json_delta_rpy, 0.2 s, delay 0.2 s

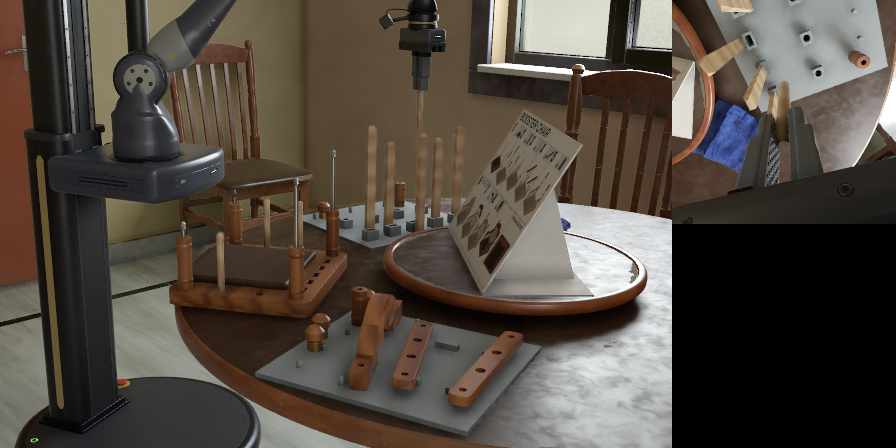R 588 296 324, 0 0 -100, -81 58 0, 11. Base. Camera 1184 -1517 535, -39 88 -27, 91 40 1

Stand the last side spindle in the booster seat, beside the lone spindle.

{"arm": {"position": {"x": -4.6, "y": -46.3, "z": 5.4}, "grip": 0.00}}
